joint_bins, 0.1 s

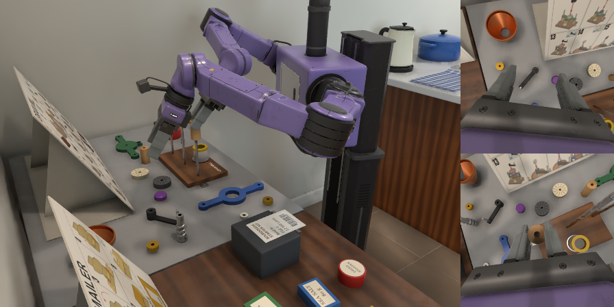R joints 121 10 81 112 -73 -94 -55, 437 79 196, 61 9 -79, 14 -99 0, 28. L joints 108 65 89 114 -70 -97 -100, 548 262 216, 51 0 -86, 1 -100 0, 72. Torso joints 645. Base. Camera 489 1142 613, -13 -89 -44, -99 16 -2

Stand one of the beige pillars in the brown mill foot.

128 128 127 128 127 129 129 3 128 128 128 128 128 128 128 194 128 128 128 128
